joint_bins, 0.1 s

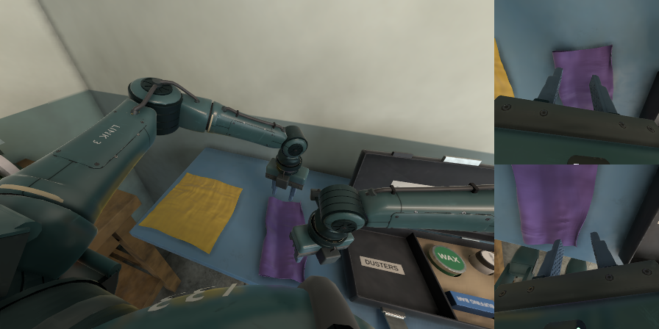R joints 92 25 -109 122 79 -73 68, 329 -49 78, 4 3 -100, 50 -87 0, 44. L joints 96 16 -113 85 95 -67 59, 496 48 79, 5 -2 -100, -13 -99 1, 44. Torso joints 434. Base. Head 20 41. Camera 108 29 530, 71 26 -66, 35 -94 0

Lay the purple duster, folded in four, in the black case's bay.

129 132 127 128 128 130 110 102 130 135 127 137 124 129 116 102 128 128 128 128 128 128
